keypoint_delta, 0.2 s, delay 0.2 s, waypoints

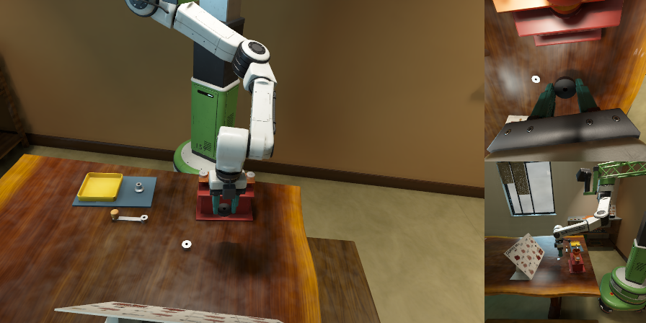R 20 655 625, -1 100 0, 99 1 17, 41. Base. Camera 800, 7 61 79, 99 -11 0

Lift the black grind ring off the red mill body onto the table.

R500590472507501502492500499 B500500500
